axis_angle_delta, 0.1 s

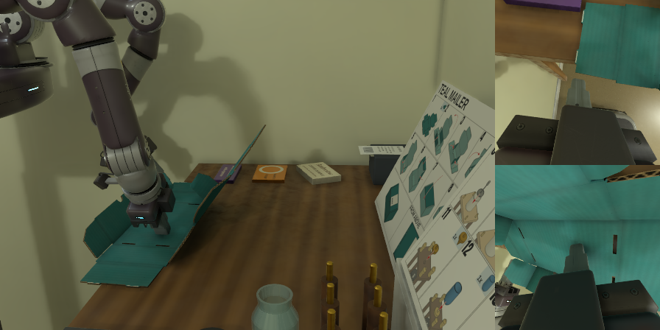R 451 -37 815, 1 51 -86, 0 -86 -51, 0. L 355 250 810, 58 7 -81, -4 -99 -11, 0. Base. Camera 768 -846 1225, -16 94 -31, 99 15 -4

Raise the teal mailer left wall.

right position: -0.2 0.1 -1.2; rotation: -0.91 0.41 -0.07 0.8
left position: 1.7 0.1 -1.9; rotation: 0.04 -0.99 -0.09 5.3
